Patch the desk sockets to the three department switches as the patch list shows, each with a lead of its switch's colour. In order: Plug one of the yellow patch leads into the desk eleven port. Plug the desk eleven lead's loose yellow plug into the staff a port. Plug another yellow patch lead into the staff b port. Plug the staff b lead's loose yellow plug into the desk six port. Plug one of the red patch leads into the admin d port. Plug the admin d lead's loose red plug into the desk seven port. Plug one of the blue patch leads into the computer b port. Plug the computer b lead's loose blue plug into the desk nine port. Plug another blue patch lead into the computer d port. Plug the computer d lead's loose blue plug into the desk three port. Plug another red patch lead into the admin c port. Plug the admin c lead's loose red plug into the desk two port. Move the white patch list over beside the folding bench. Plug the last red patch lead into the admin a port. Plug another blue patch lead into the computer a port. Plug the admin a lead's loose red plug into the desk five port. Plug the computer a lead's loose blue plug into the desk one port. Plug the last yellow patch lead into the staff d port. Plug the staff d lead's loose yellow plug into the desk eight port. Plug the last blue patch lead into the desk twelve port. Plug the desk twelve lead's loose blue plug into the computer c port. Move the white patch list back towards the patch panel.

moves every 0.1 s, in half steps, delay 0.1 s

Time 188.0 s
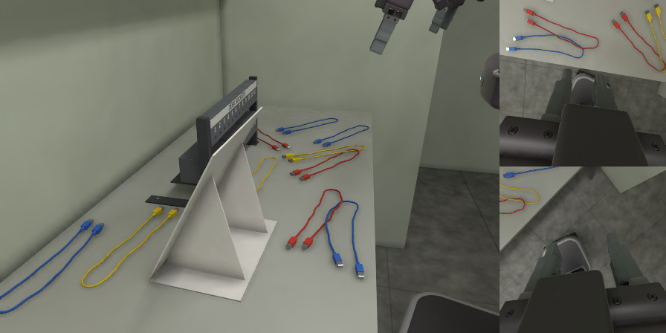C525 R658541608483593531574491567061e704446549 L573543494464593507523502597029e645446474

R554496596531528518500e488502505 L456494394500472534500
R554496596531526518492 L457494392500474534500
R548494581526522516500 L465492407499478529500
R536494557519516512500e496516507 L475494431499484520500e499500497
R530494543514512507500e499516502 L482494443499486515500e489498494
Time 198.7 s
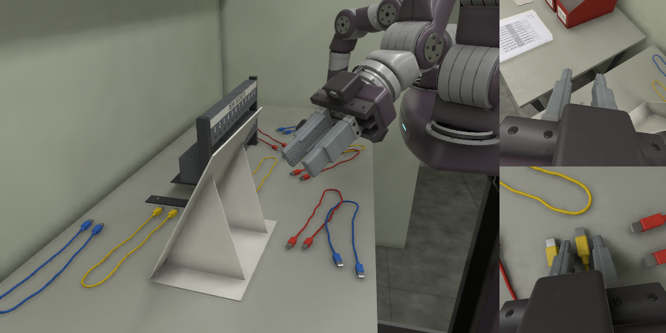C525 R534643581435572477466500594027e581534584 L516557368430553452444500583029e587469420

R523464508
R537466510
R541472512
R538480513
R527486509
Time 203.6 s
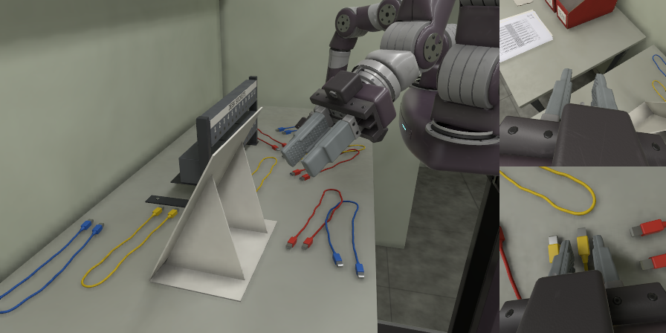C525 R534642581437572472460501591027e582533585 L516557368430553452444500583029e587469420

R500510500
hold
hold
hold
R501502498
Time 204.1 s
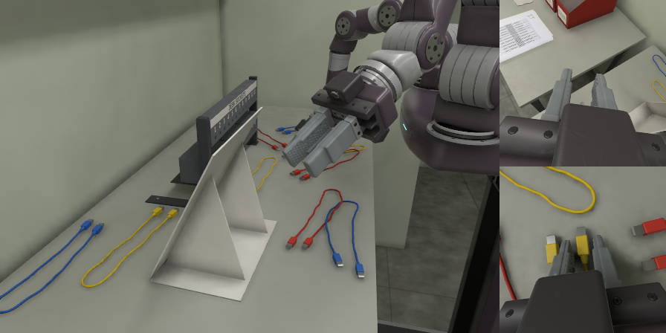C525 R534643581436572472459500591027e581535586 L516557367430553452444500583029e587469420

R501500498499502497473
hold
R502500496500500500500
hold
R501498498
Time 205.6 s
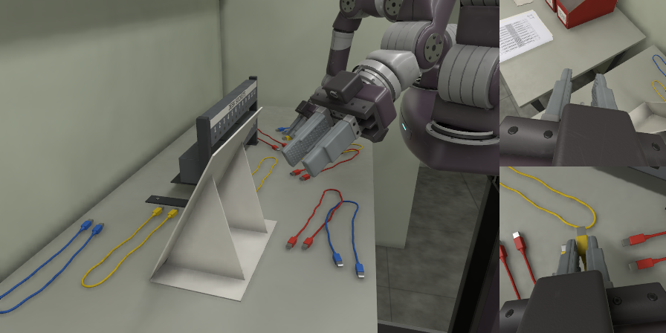C525 R533626581436572473460500592014e583519582 L516557368430553452444500583029e587469420

hold
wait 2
R500486500500504500500
R495472504500510500500
R488448510500520500500
R482426513500530500500
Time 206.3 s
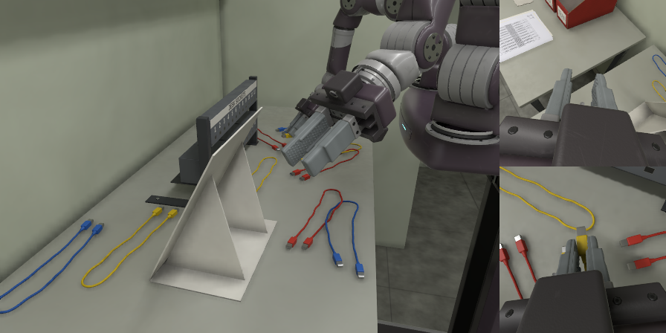C525 R533623582435572475464500593014e583516581 L516557368430553452444500583029e587469420

R478410516500538500500
R477404518500540500500
R475408518500540500500
R471418521500538500500
R461440523500536500500
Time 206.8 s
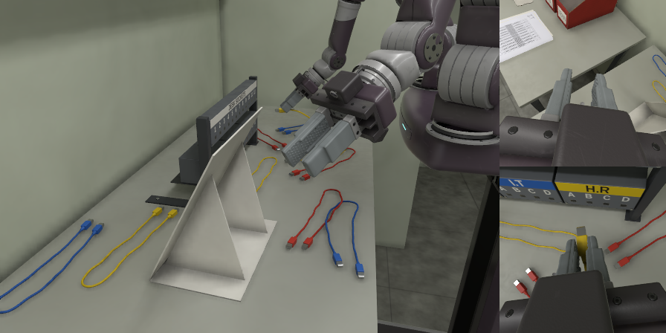C525 R527601586431572498497500600014e586495568 L516557367430553452444500583029e587469420

R454468523500534500500
R454500519500524500500
R461520514502512501500
R475522509502506501500
R486516506
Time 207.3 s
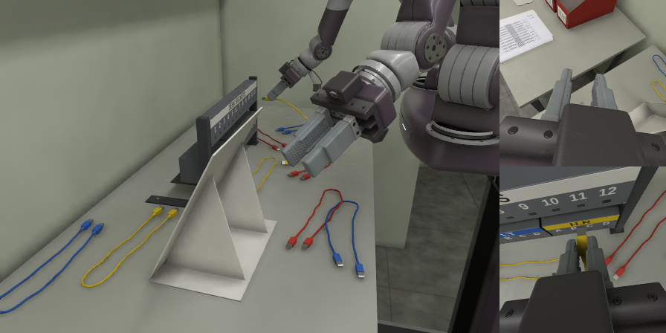C525 R515595591433572515522500598014e582493561 L516557367430553452444500583029e587469420

R495506502500502500500
hold
R503498499
hold
hold
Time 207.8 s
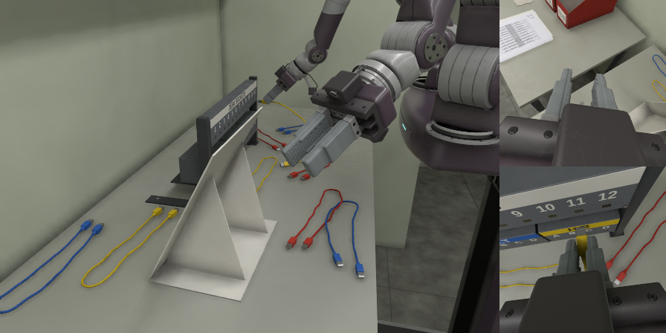C525 R513597592433572517524500597014e580495562 L516557367430553452444500583029e587469420

hold
hold
hold
R500498500
R495498502501500498500
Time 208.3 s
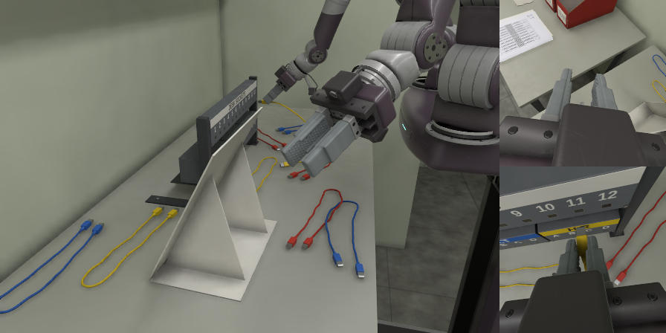C525 R513597592433572516524500597014e580495562 L516557368430553452444500583029e587469420

R489498503
R485498503499500497500
R484496505499500497500
R484498505
R484498505
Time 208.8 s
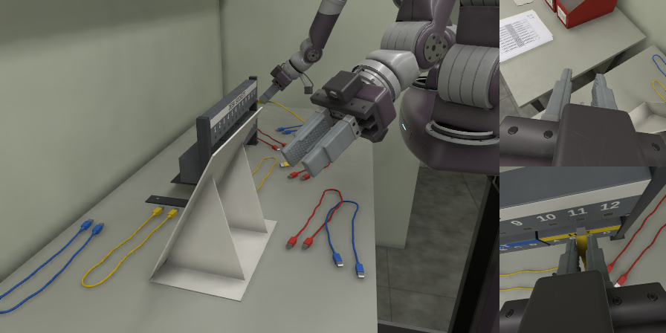C525 R510597593435574516524500597014e578496562 L516557368430553452444500583029e587469420

R487498504
R489498503
R490498502
R491498500
R490498502
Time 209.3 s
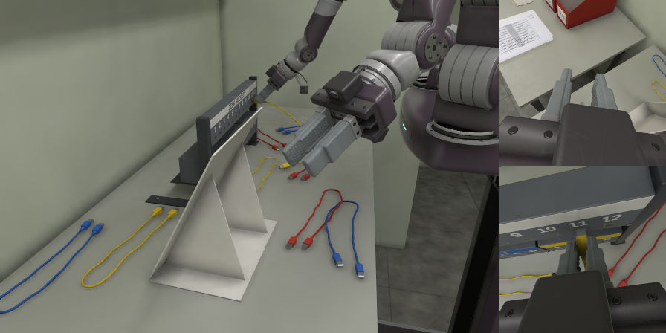C525 R506597594435574517524499597014e576497562 L516557367430553452444500583029e587469420

hold
hold
hold
R490500502
R485500503
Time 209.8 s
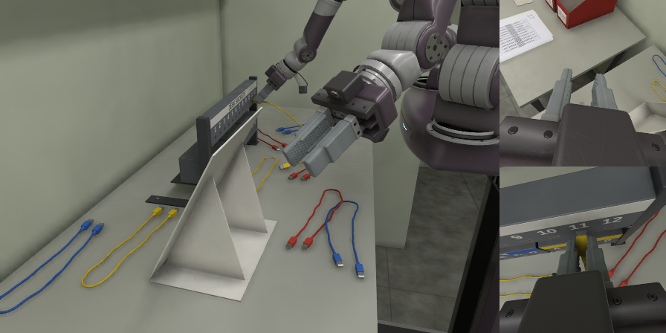C525 R506597594435574517524499597014e576498562 L516557367430553452444500583029e587469420

R481500506
R477502506
R475500505
R478496504
R479498505
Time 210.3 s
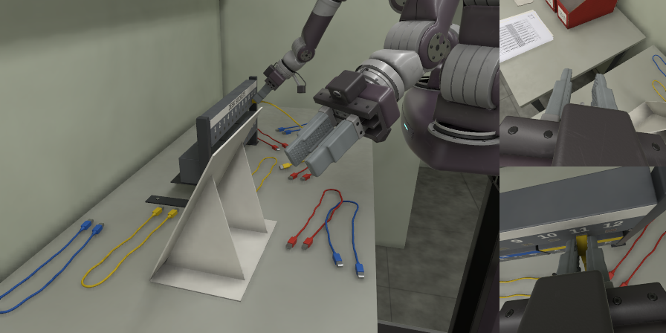C525 R504597594436575517524499597014e575498562 L517557367430553452444500583029e587469420

R482500504
hold
hold
R479498505
hold
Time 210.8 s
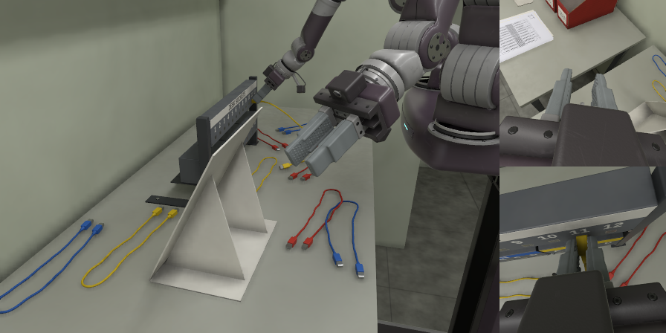C525 R504597594436575517524499597014e575498562 L517557367430553452444500583029e587469420

R477496506
R476494508
R475496505
R473500504
hold
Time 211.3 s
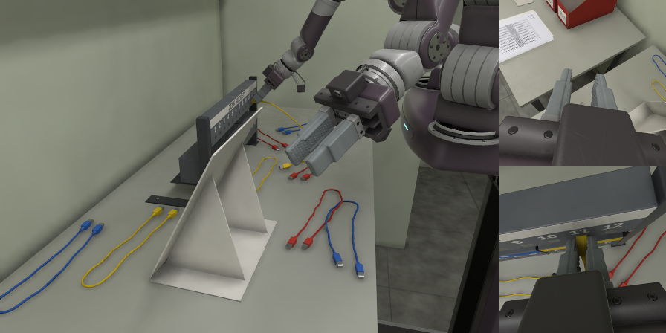C525 R504597594436575516524499597014e575498562 L517557367430553452444500583029e587469420

R474502507
R474500507500498504500
hold
R475498505
hold
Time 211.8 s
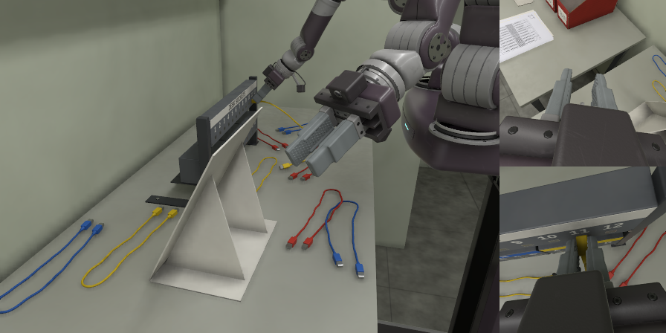C525 R504597594436575516524499597014e574499562 L517557367430553452444500583029e586469420

hold
hold
R480498503
R487498502
R493498501
R498498499501500503510
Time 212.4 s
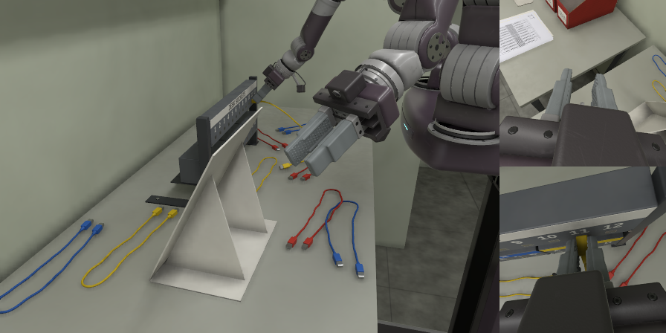C525 R504597594436575516524500597014e575498562 L517557367430553452444500583029e587469420

R498498499501500503509
hold
hold
R504496500
R505490498
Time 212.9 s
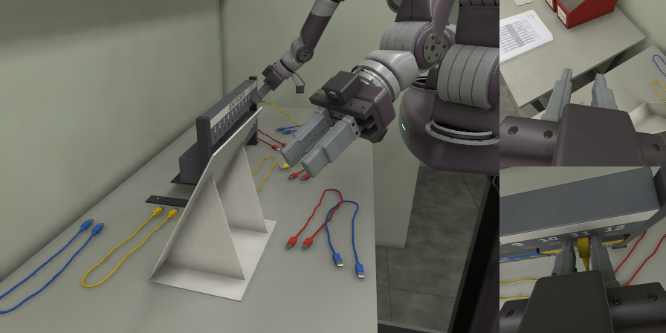C525 R503597594435574516524499597023e575498562 L516557367430553452444500583029e587469420

R507484499
R513470498
R522454493499500497503
R538436488497500494500
R555428486497500489503
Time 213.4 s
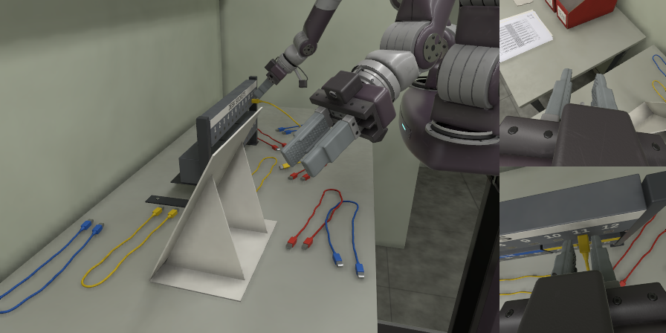C525 R506591594435575516524499597024e579493560 L516557368430553452444500583029e587469420

R560430484498500487500
R556438484497500489500
R540456487496500491500
R526474493
R513490498
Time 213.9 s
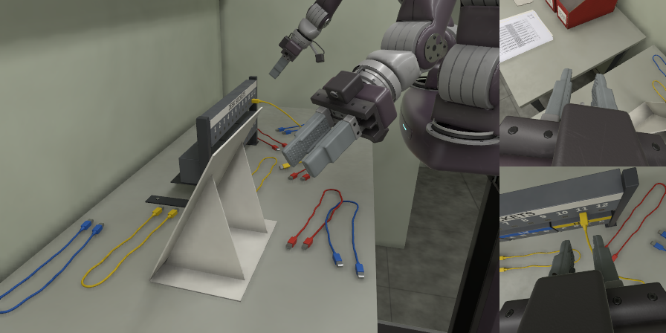C525 R519574591441580515524500597027e591477553 L516557367430553452444500583029e587469420

R504496500499500497500
hold
R503500499
hold
hold
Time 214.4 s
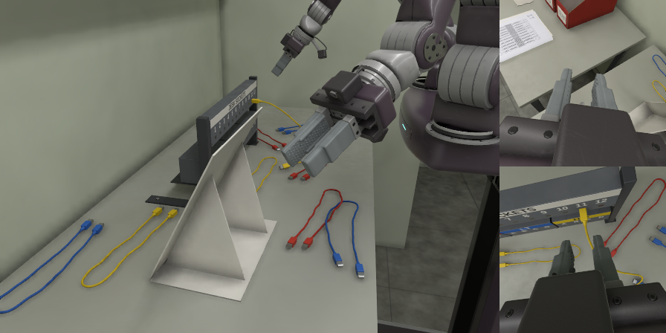C525 R521572590443581514524500597027e592476552 L516557368430553452444500583029e587469420

hold
R504500500
hold
R503498499
hold
hold
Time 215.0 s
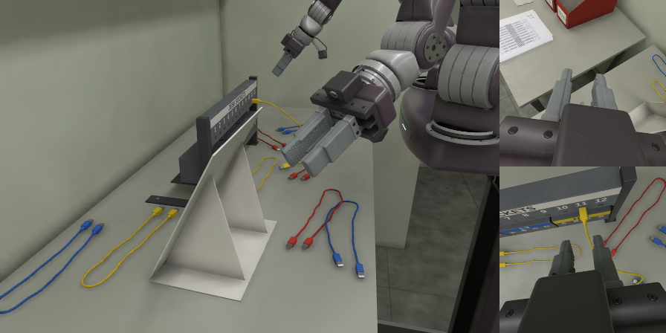C525 R521572590443581514524500597027e592476553 L516557368430553452444500583029e587469420

R505508496499496502500
R508522489501490503500
R513542480500482504500
R518558473500474504500
R521572468499468506500
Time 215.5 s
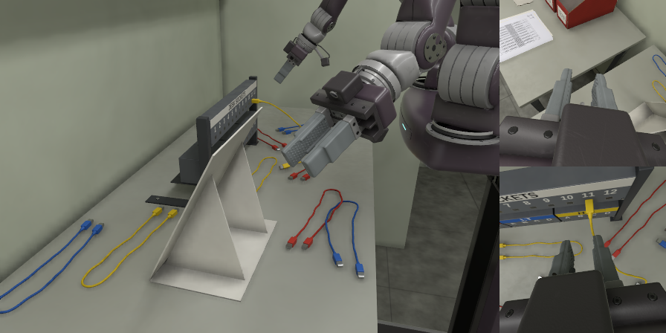C525 R523580587441580508514501599027e591478555 L516557367430553452444500583029e587469420

R524584463499464506500
R526588459499462506500
R528588458499462506500
R528586458500464509500
R528586458498464508500
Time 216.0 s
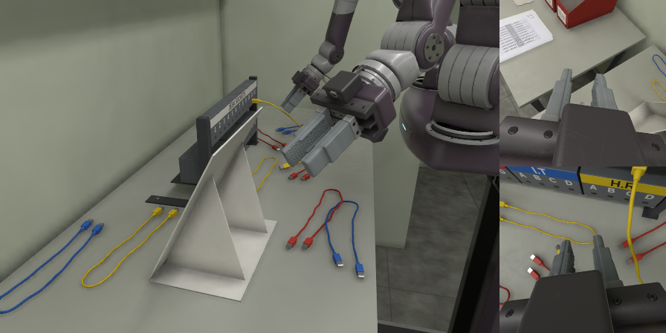C525 R529603576438577486481502598027e584492566 L516557368430553452444500583029e587469420

R528586458499462506500
R529586461499464506500
R528580463499466506500
R526568468500472504500
R518546478501480503500
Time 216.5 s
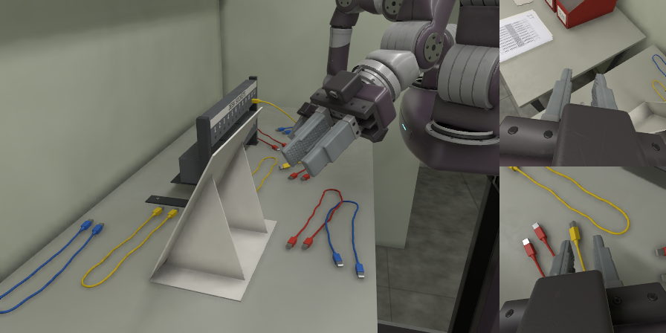C525 R536626566441573465449501586027e579514578 L516557368430553452444500583029e587469420

R512528486501488503500
R506512492
R504502497500498500500
hold
hold
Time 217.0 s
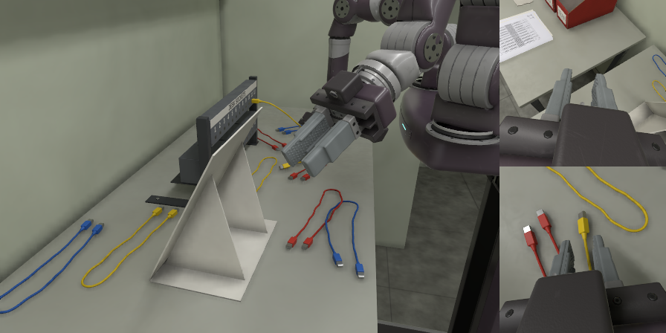C525 R538632563443572460442500582027e578522581 L516557368430553452444500583029e587469420

hold
R501498498
R500498496502500501500
R497500494507502504500
R491502486515504510500
R487506477527504517500
R484510474535504520500
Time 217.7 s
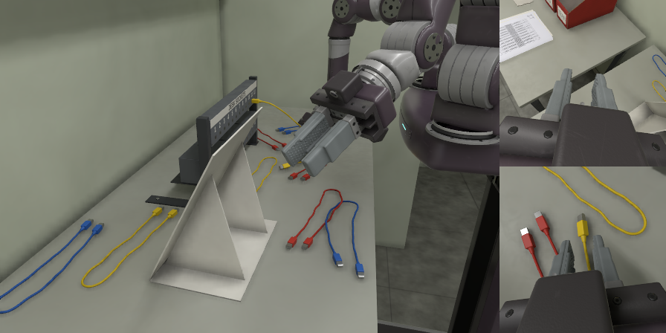C525 R537632562440572465443493582027e577522578 L516557368430553452444500583029e587469420

R482514475535504520500
R482520482527504517500e472532467
R488524494516502508500e475534483
R490524502
R491522504
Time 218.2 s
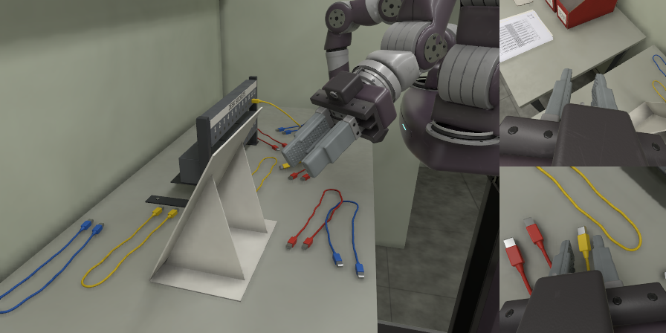C525 R532637556429569484449465578027e570529569 L516557367430553452444500583029e587469420

R494516503
R497510501
R500506500
hold
hold
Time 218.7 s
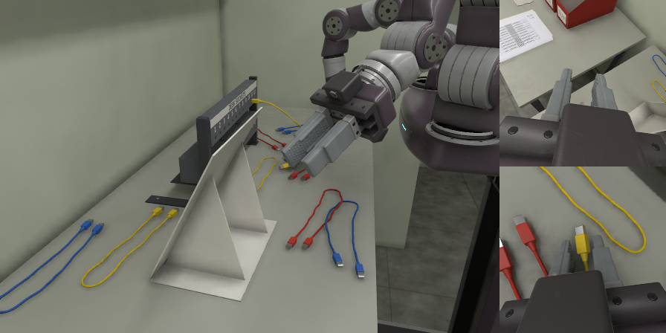C525 R530642557429569484449465578027e569533569 L516557368430553452444500583029e587469420

R502500501505500503500
R502500501508500506497
R502502501515500510500
R500502500520500513500
R501504503525500513500
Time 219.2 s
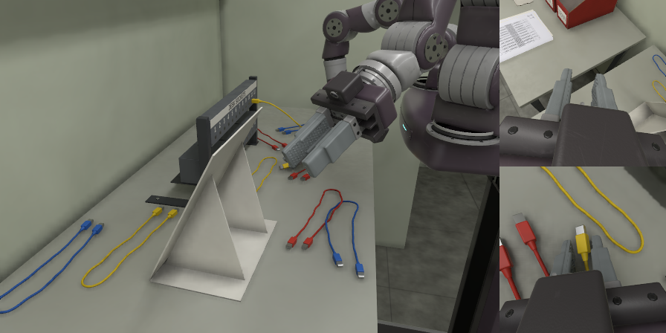C525 R530642557426566488450458576024e569535568 L516557367430553452444500583029e587469420

R500508504525500513497
R499510506520500510500
R497510505512500506479
hold
hold
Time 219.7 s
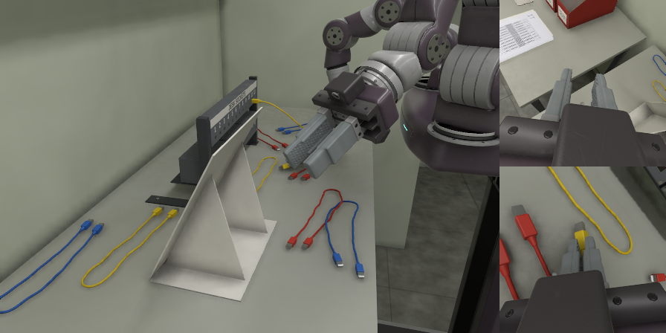C525 R531642557419559499456440567000e568541565 L516557367430553452444500583029e587469420

hold
R500496500
R500488500495500497500
R500480500486502493500
R500466500476502485500
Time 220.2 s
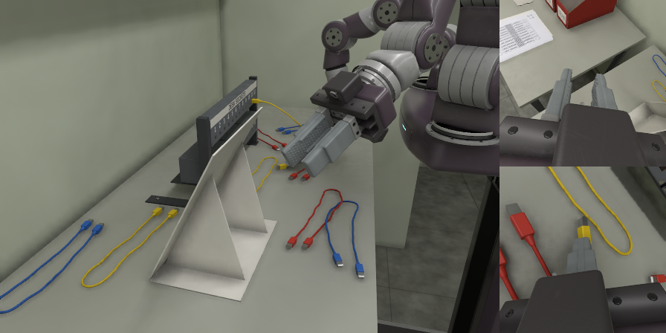C525 R530642557420560499455441567000e568540565 L516557367430553452444500583029e587469420

R500456500471500483500
R502460501474500484500
R502472501481500488500
R502484501
hold
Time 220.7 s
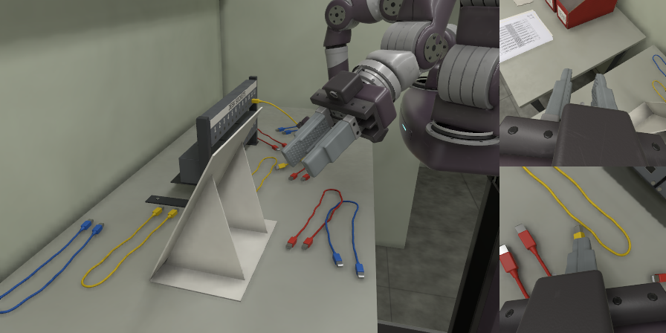C525 R530633557428568486450463578000e570525568 L516557367430553452444500583029e587469420

hold
R501500498
R503500499498500499510
R505498503495500497507
R511498506489500494500
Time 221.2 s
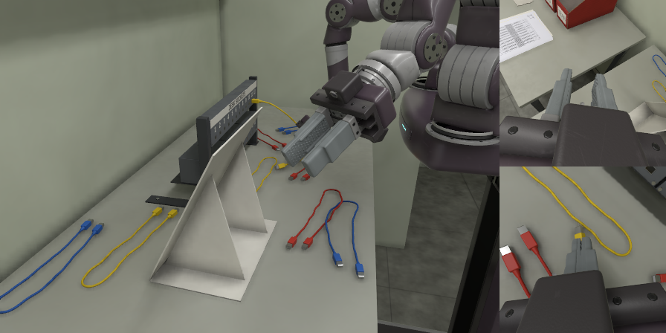C525 R530633557429569485449464578010e570524568 L516557367430553452444500583029e587469420

R520498513480500490509
R528496519472500485519
R534496522468500483500
R532496521469500482503
R524496515478500486500
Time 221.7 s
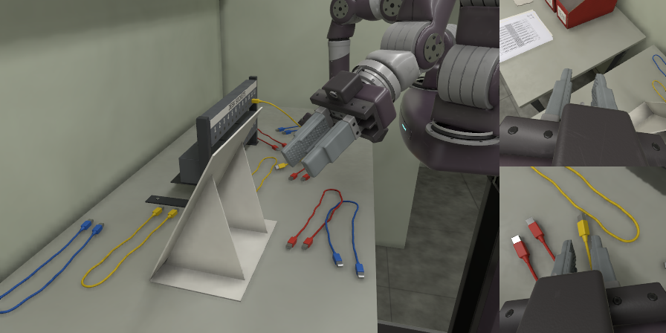C525 R536632561436572471447486583023e576522576 L516557368430553452444500583029e587469420

R516498508486500493500
R507498504493498496500
hold
R503498499500500500500
hold
